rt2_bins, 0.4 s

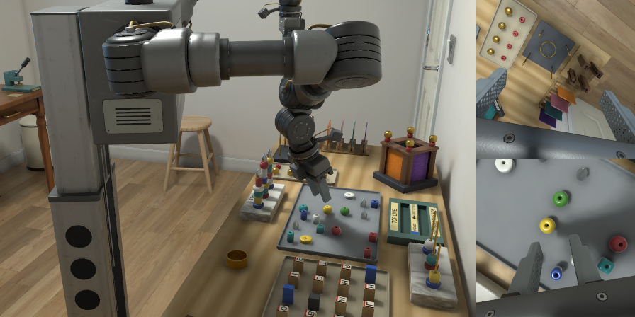R 468 -63 72, 38 17 -91, 41 -91 0, 33. L 447 380 333, 0 0 -100, 0 100 0, 110. Camera 200 -1146 592, 6 93 -36, 100 -6 0

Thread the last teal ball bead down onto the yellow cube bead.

0 106 152 119 127 128 145 179 128 128 128 128 128 128 0
